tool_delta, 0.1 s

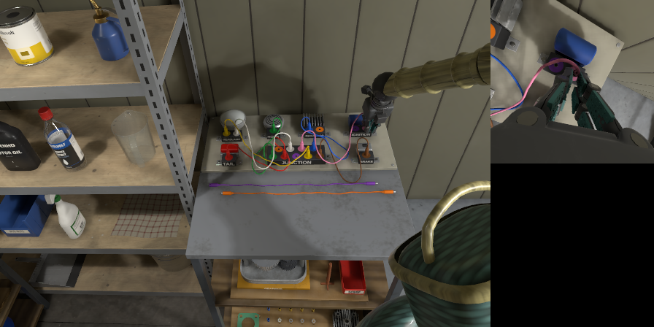R 354 952 1029, -2 95 32, 99 -2 12, 11. Base. Camera 1845, -6 73 68, 100 9 0

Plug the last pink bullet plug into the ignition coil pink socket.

R496500512500498500490 B500500500
